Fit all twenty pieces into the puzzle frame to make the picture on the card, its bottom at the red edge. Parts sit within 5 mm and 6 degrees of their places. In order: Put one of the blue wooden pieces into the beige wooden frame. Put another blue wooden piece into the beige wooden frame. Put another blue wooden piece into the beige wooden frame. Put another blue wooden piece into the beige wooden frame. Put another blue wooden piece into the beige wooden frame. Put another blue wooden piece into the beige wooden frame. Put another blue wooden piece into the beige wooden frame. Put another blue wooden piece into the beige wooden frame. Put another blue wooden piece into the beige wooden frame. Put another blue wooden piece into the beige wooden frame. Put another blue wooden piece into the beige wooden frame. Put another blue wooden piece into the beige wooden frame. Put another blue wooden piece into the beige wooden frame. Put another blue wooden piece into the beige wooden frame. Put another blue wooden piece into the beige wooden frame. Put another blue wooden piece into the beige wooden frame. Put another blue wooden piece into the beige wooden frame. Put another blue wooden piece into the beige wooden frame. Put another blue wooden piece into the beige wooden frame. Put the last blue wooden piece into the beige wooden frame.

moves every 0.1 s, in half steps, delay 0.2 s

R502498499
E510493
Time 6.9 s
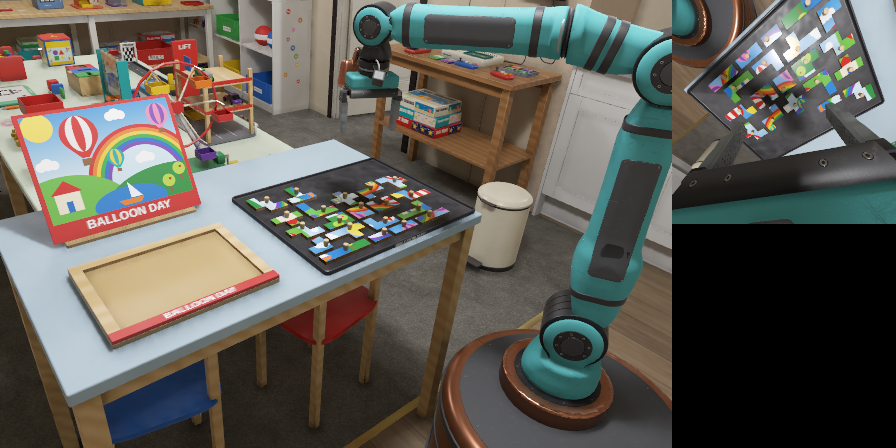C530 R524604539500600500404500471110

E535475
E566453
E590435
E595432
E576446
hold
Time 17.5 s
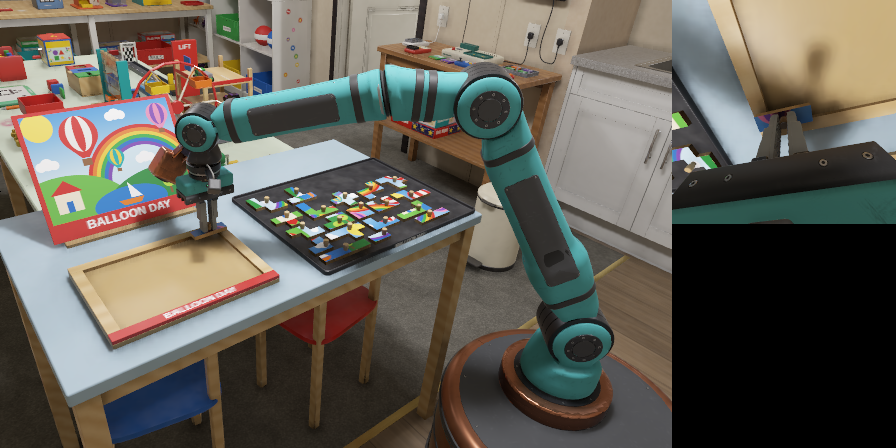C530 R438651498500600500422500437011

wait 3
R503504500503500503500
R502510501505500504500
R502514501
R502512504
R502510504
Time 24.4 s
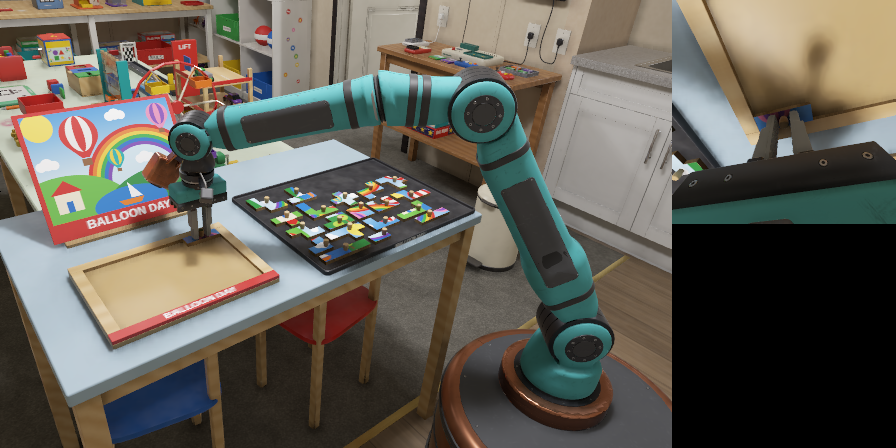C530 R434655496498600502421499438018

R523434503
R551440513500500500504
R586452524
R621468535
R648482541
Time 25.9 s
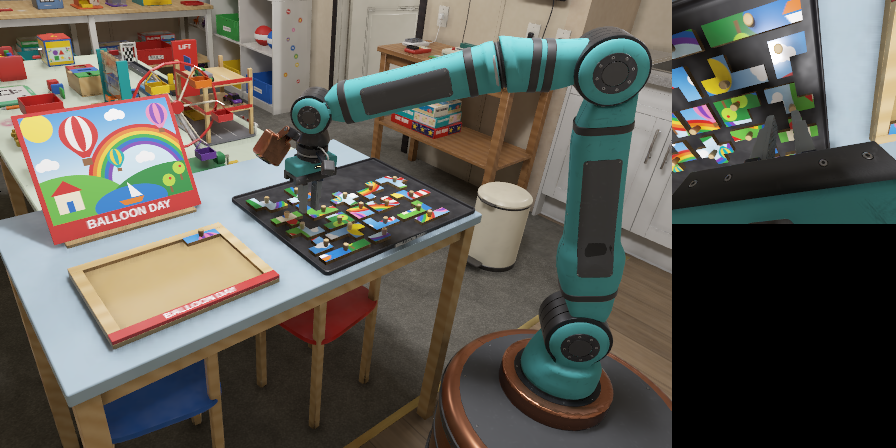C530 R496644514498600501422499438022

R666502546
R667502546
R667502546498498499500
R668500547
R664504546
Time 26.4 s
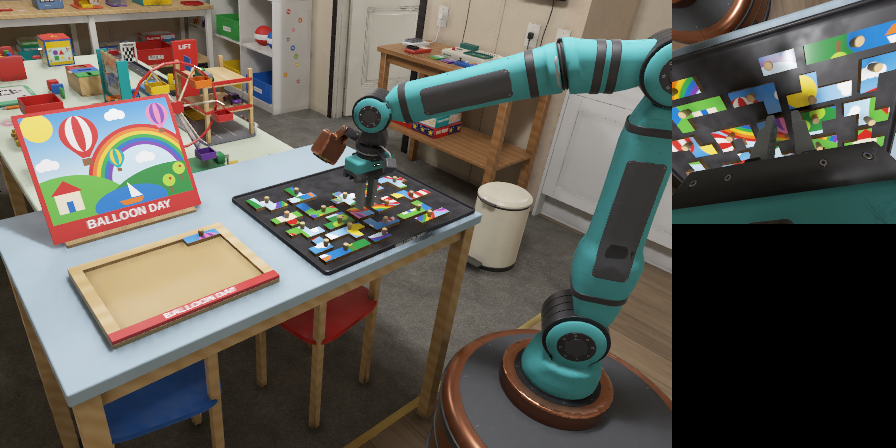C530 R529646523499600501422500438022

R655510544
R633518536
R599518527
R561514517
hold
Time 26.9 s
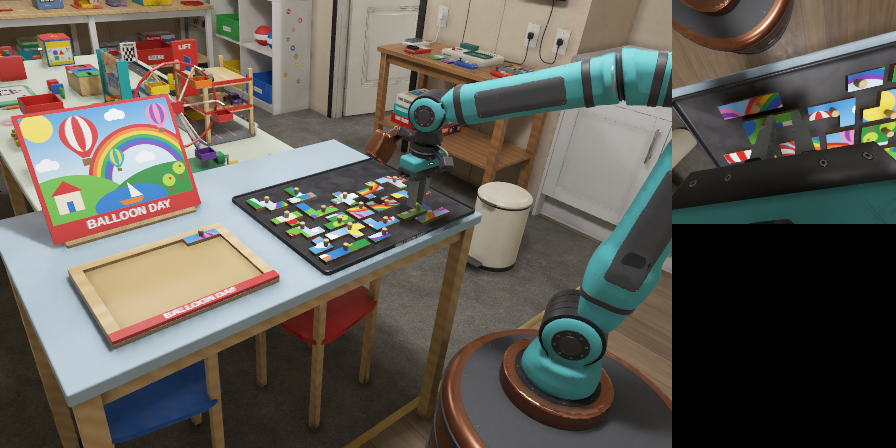C530 R560647532499600500422499437022

R510502503
R504498501501500498500
R503498500
hold
hold
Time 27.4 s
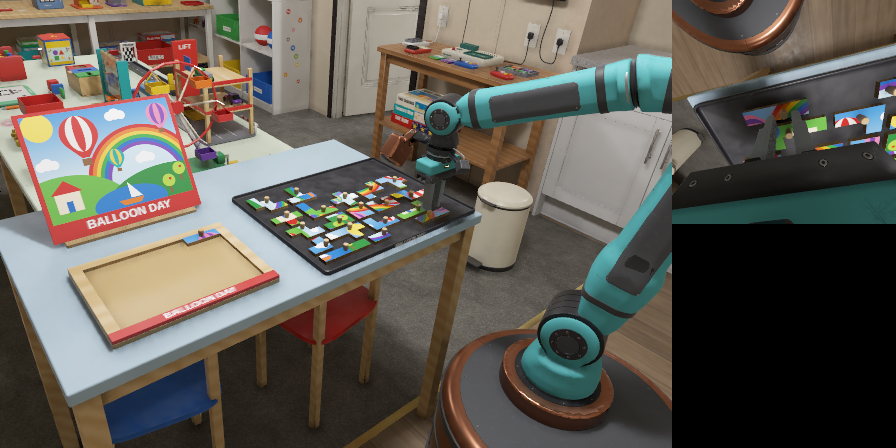C530 R568650535499600500422500437022

hold
R498514499
R500528500
R500536500
R500532500500500500496
R500520500
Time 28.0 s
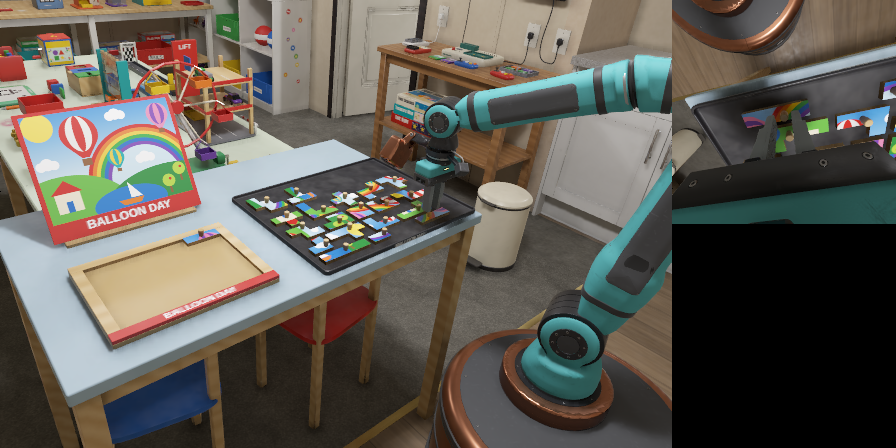C530 R567652535500600500422500437022

R500512500
hold
R501502498500500500482
hold
hold
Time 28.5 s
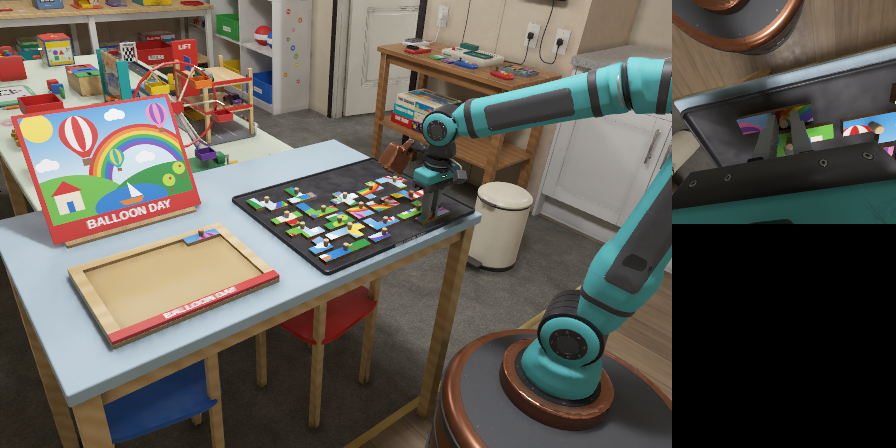C530 R567656535500600500422500437011

hold
R501496498
R501482498
R500466497500498500500
R488446493500494500500
R471434484500488500500
R436434470500476500500
R403444456500462500500
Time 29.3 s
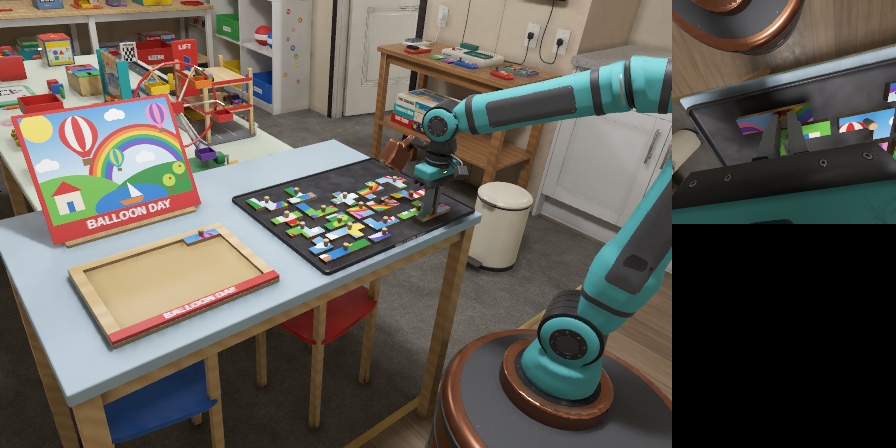C530 R567652535500600500423500436011

R371462442500450500500
R353480434500442500500
R345492430498440501500
R342498429498438501500
R340500429498438501500
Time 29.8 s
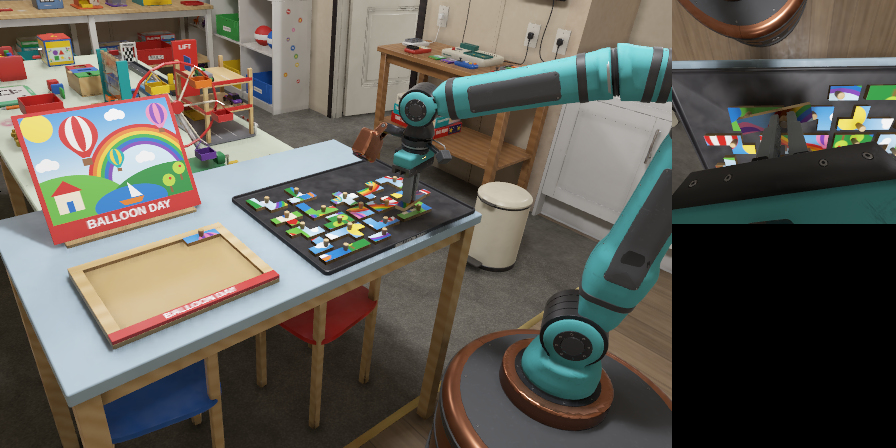C530 R549642527501600501441501419011

R341500427498438501500
R340502428498438501500
R343502429498438501500
R342502430498438502500
R342500429498438502500
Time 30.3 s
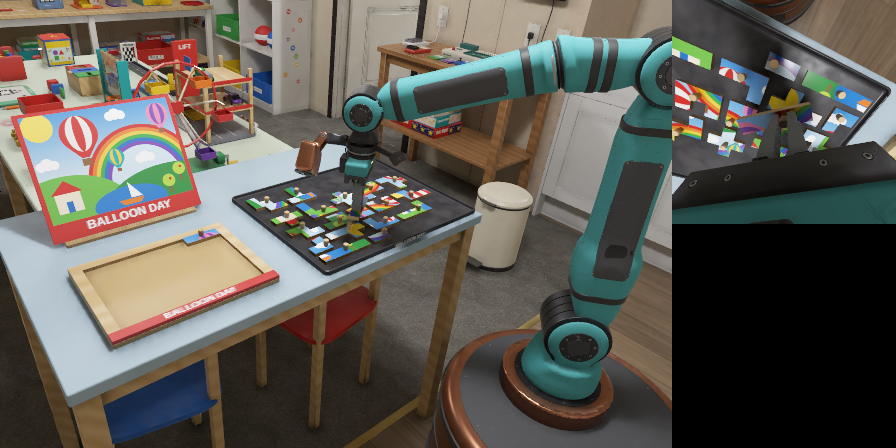C530 R517642513501600501480501402011

R341500429500438502500
R341500429500438500500
R342500429500438500500
R343500431498438502500
R351500434498440501500
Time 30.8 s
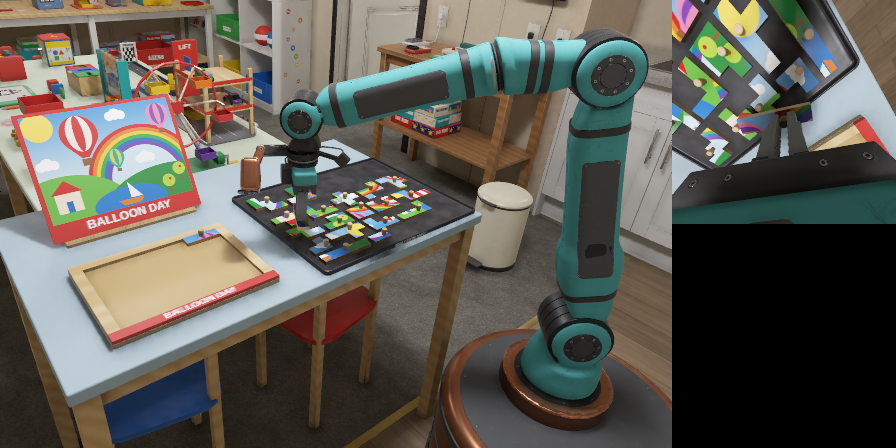C530 R486643500500600501522501402011

R360502440499444502500
R390512451499456502500
R425524466500470500500
R461534480499484502500
R484538491
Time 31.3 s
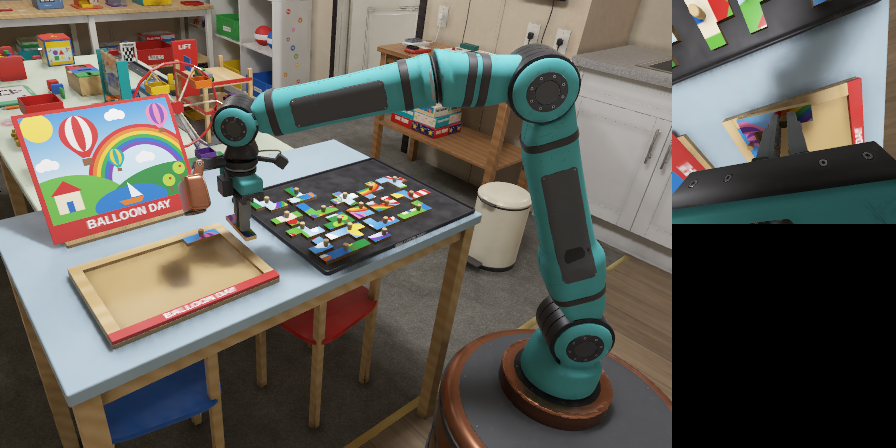C530 R457643487501600500558500418011

R495532496
R501524498
R503514500
hold
R503500500
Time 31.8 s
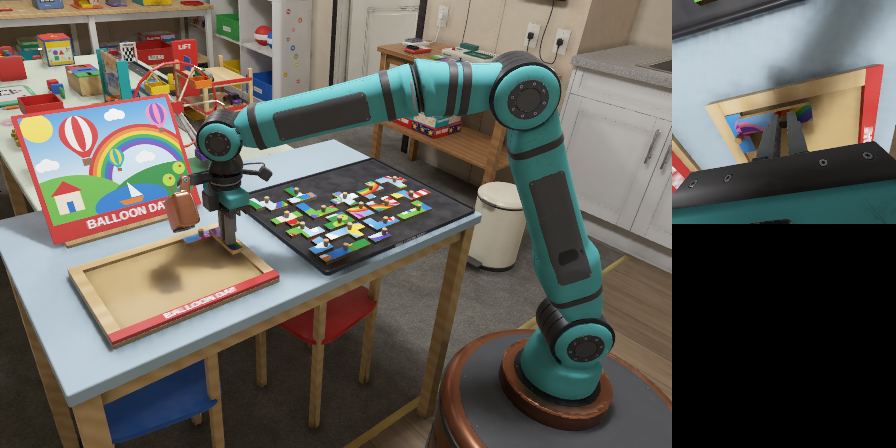C530 R452650485500600500563500423011

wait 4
R503498497
R501500496
R501504496
R501508498
R503510500
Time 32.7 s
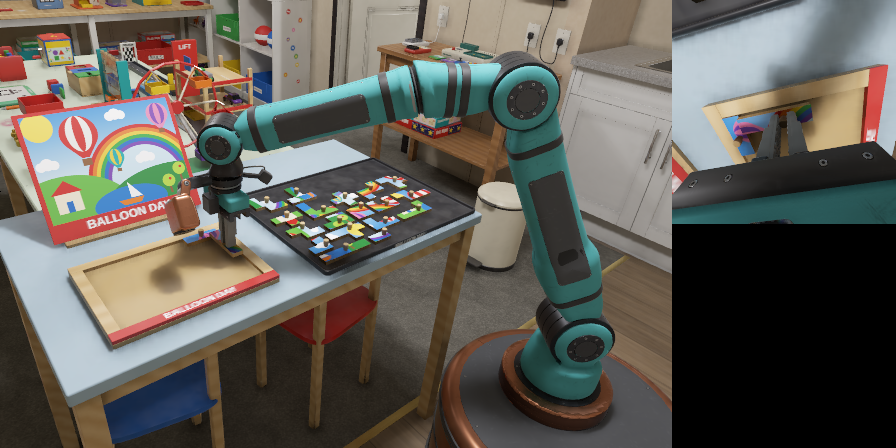C530 R452652485500600500563500423011

R503508503
R503506503
R502504504
R502504501
hold
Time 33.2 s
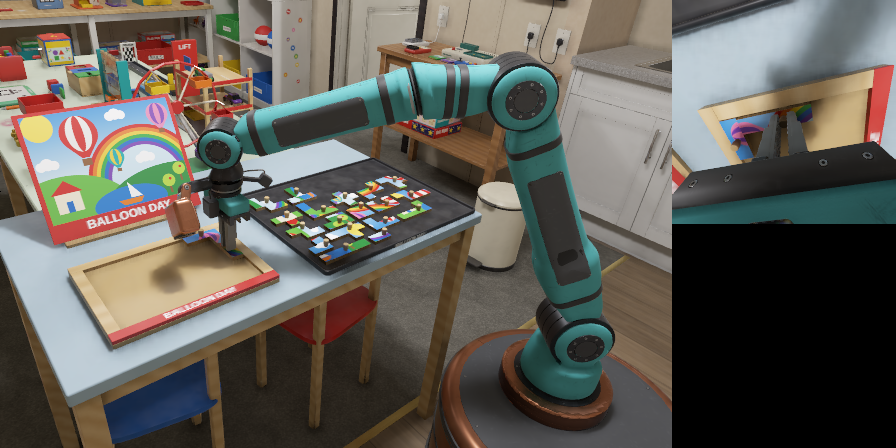C530 R452654485500600500563500423011

hold
hold
R501498498500500500510
R501498498500500500507
hold
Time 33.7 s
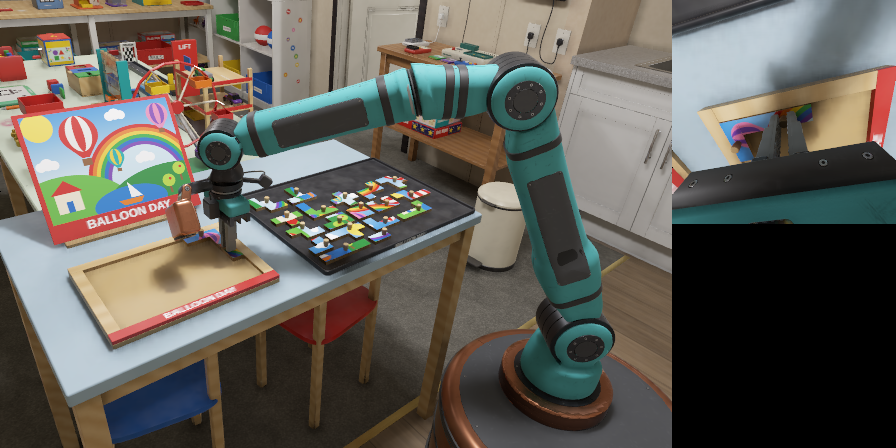C530 R452654485500600500563500423014

hold
R503484500
R503464500
R507446504500504500500
R516436508500512500500
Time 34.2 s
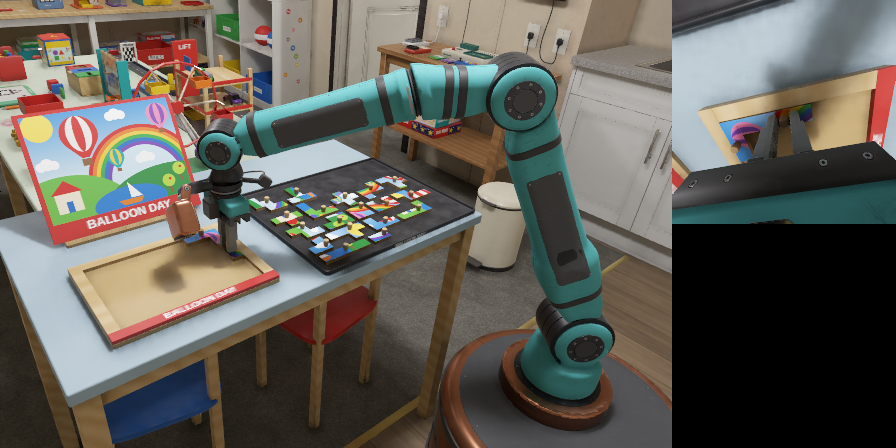C530 R452653485500600500563500423018

R535442523500530500504
R559454542500554500500
R584468562500576500500
R603482574500592500500
R610492580500600500500
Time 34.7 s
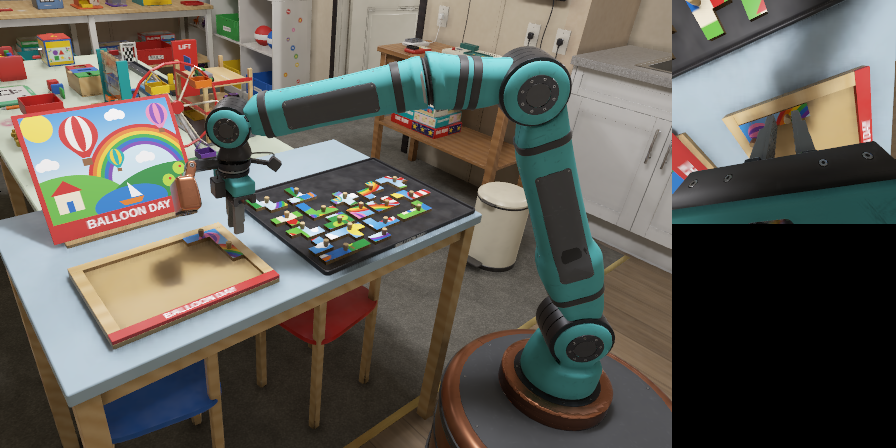C530 R457644489500600500549500413022

R614500582502602501500
R615506584502604500500
R615508585502604500500
R615508585500604498500
R616506585500604500500
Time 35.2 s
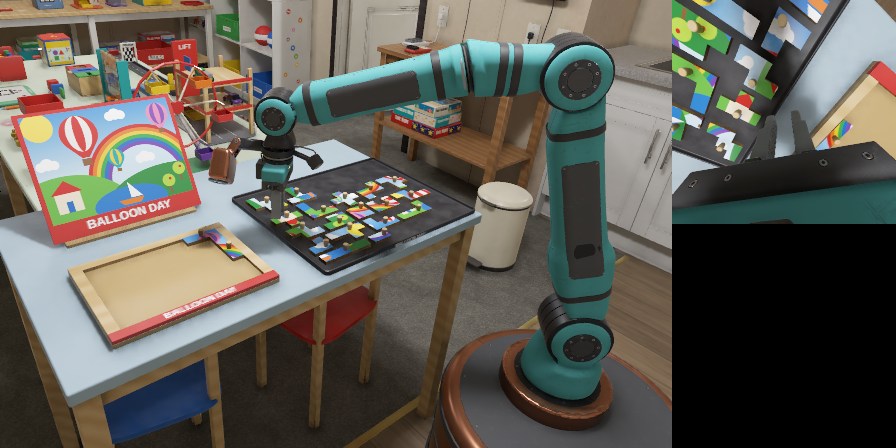C530 R478643505499600500483499402022

R615506585502604499500
R615506585502604499500
R615506585502604499500
R613504584501602499500
R611506582501600498500
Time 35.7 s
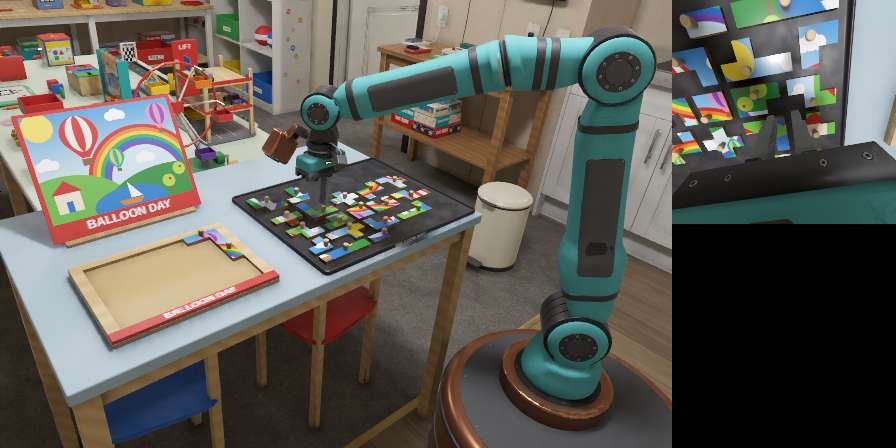C530 R500645522499600499422499437022

R608512578501596498500
R594516567503582499500
R570518550502562498500
R542512531502538498500
hold
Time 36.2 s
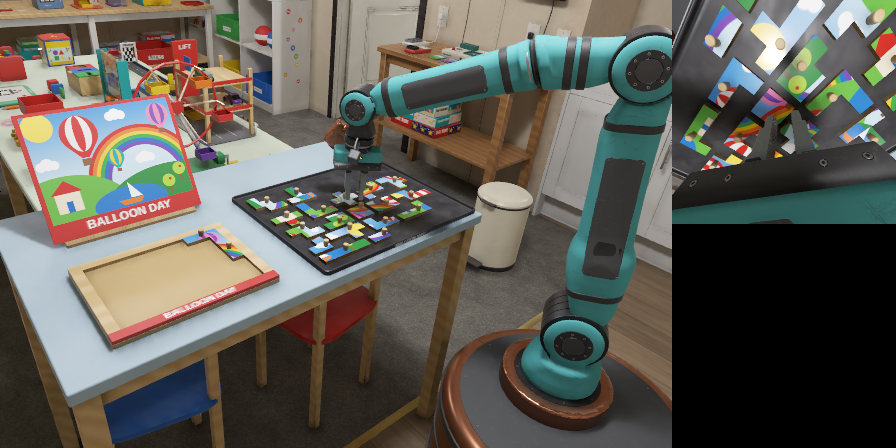C530 R521648538500600499400500498022

R508502505
hold
hold
hold
hold
hold
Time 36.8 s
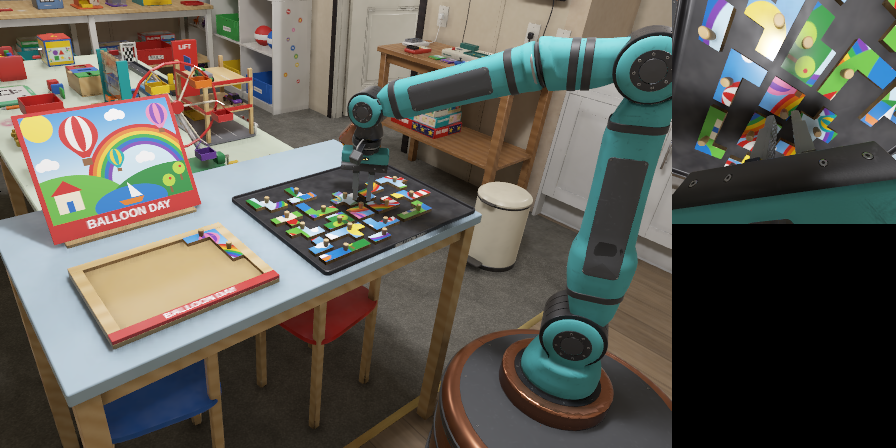C530 R525650541500600500400500510022

R502512500
R502526500
R502534500
R502532500500500502496
R502522500
R502512498
R502504498
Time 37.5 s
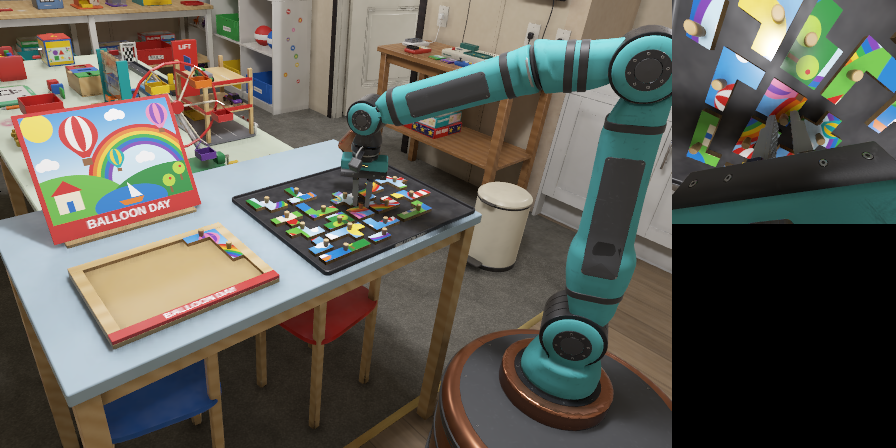C530 R525655541500600500400500509018

R502500498500500500482
hold
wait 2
R502496500
R502482500
R502466498
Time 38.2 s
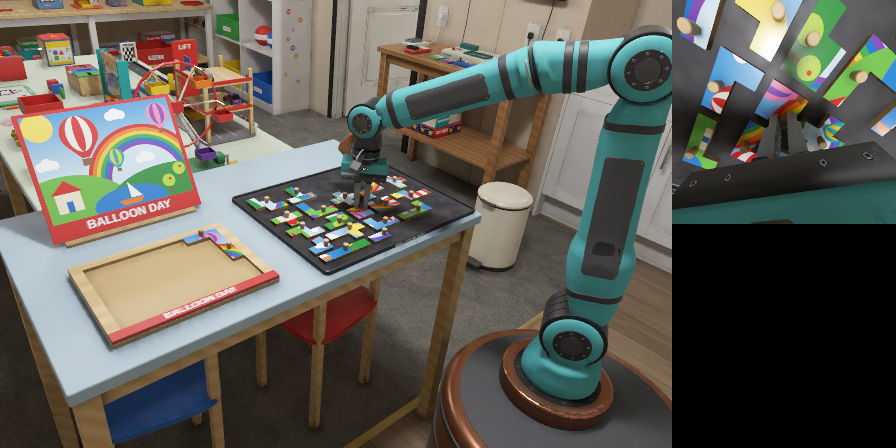C530 R525656541500600500400500509011

R495446494500494500500
R485434485500482500500
R461434471500460500500
R441442456500436500500
R421460443500418500500
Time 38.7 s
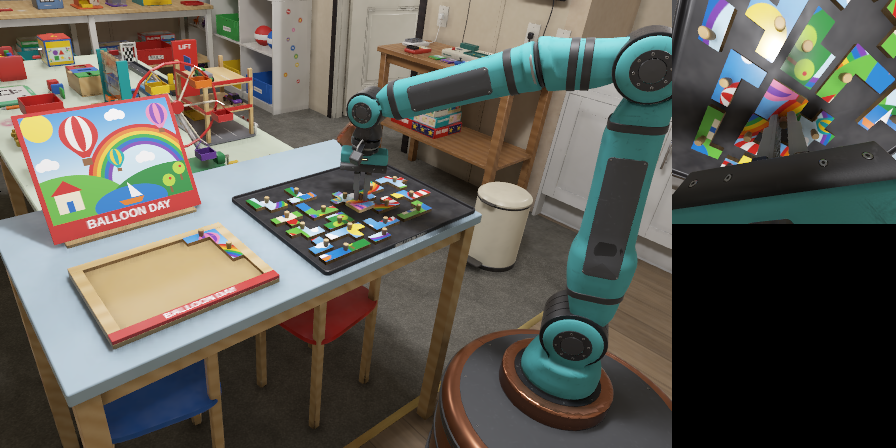C530 R523648540500600500400500505011

R411478437500406500500
R405490434500402500500
R405496432499398502500
R404498432499398502500
R404498432499398502500
